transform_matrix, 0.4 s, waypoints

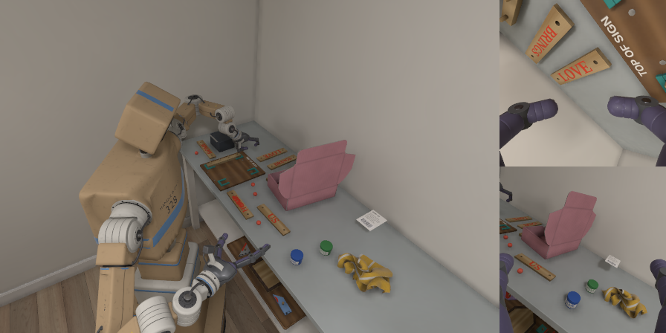R 370 -260 346, 51 86 -7, 83 -46 33, 126, tips 0 -74 146, 0 74 147. L 368 555 130, 53 42 -74, -85 16 -51, 42, tips 0 29 130, 0 -29 131. Base. Camera 392 -795 1030, -2 79 -61, 100 4 3
right matrix: -0.247 0.825 0.508 0.370 0.225 -0.461 0.858 -0.260 0.943 0.326 -0.072 0.346; gripper: 0.126; thumb: 0.000 -0.074 0.146; index: 0.000 0.074 0.147
left matrix: 0.097 -0.845 0.525 0.368 -0.893 0.159 0.420 0.555 -0.439 -0.510 -0.740 0.130; gripper: 0.042; thumb: 0.000 0.029 0.130; index: 0.000 -0.029 0.131
base: 0.000 0.000 0.000

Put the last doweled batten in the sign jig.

right matrix: -0.248 0.825 0.508 0.370 0.224 -0.461 0.859 -0.261 0.943 0.327 -0.070 0.346
left matrix: 0.383 -0.741 0.551 0.424 -0.920 -0.255 0.297 0.509 -0.079 -0.621 -0.780 0.130; thumb: 0.000 0.030 0.130; index: 0.000 -0.030 0.130
